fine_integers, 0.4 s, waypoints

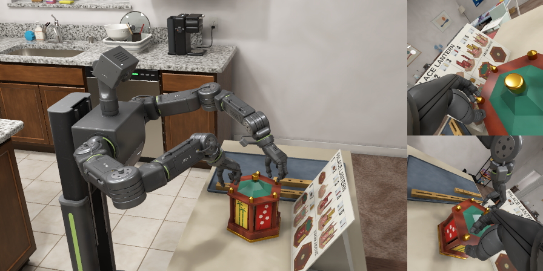R 507 -105 202, 0 0 -100, 76 65 0, 28, tips 12 21 104, 20 57 105, 7 65 109, -8 34 55, -18 33 50. L 654 -2 183, 1 -1 -100, -87 49 -1, 23, tips 12 -21 105, 21 -58 105, 5 -54 103, -9 -34 55, -18 -33 50. Base. Camera 731 -1348 979, -22 88 -43, 97 23 -2
50660,-10537,20213,-13228,-28493,-26,2788,1211,2087,10447,1957,5725,10549,688,6545,10874,-831,3420,5546,-1808,3274,4999,65428,-205,18258,-15766,27072,-179,2297,1217,-2073,10486,2065,-5843,10543,504,-5418,10274,-863,-3423,5510,-1836,-3258,5005,0,0,0

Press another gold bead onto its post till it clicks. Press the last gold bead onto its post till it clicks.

48582,-17271,24534,-15235,-27479,3,2502,1235,2147,10453,1961,5753,10522,588,5845,10574,-831,3413,5501,-1790,3286,4930,64854,343,21213,-15790,27164,44,2681,1234,-2085,10486,1948,-5687,10524,631,-6407,10814,-866,-3427,5496,-1798,-3264,4931,0,6,0
